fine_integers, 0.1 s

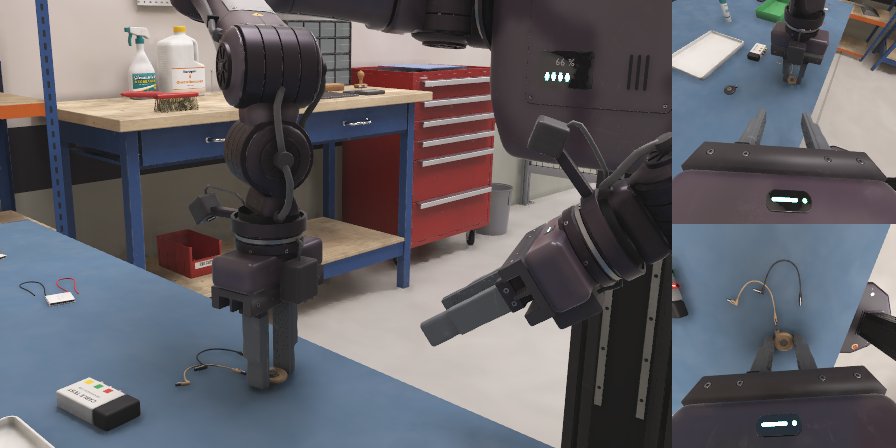R 466 -164 863, 0 0 -100, -99 -11 0, 29. L 438 14 953, 23 -79 -57, -96 -28 0, 50. Camera 944 315 1183, -74 -62 -25, -64 77 0
46643,-16440,86310,-23375,20985,-36,2874,43776,1380,95303,19031,-14298,9899,5027

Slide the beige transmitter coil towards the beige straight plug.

46609,-16404,86343,-23381,20990,-27,4374,43764,1404,95293,19026,-14290,9900,5027
